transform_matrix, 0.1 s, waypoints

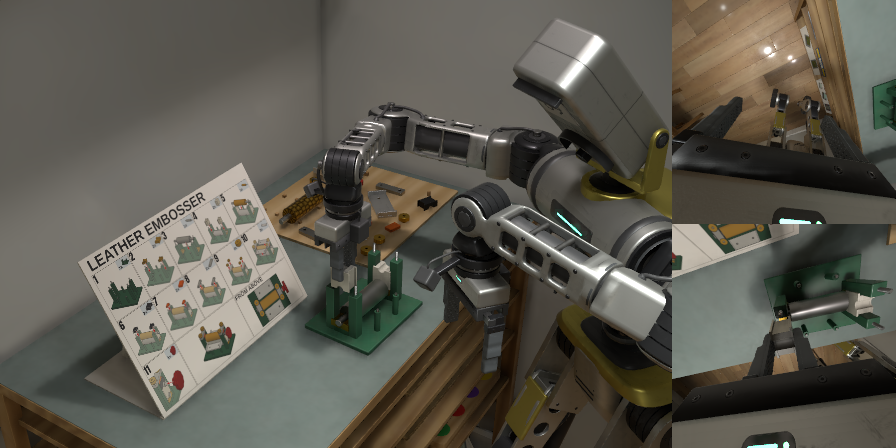R 425 -217 151, 0 0 -100, -81 -59 0, 27. L 369 165 263, 0 0 -100, 0 -100 0, 110. Base. Camera 862 1045 1045, -27 -81 -51, -95 32 -1
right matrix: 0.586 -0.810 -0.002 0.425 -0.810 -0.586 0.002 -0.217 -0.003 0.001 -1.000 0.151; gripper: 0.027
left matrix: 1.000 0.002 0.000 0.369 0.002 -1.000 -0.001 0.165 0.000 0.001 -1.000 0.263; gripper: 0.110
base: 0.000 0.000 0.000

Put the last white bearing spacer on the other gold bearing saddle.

right matrix: 0.586 -0.810 0.003 0.425 -0.810 -0.586 -0.003 -0.217 0.004 0.000 -1.000 0.126; gripper: 0.000
left matrix: 1.000 0.002 0.001 0.369 0.002 -1.000 -0.001 0.165 0.001 0.001 -1.000 0.264
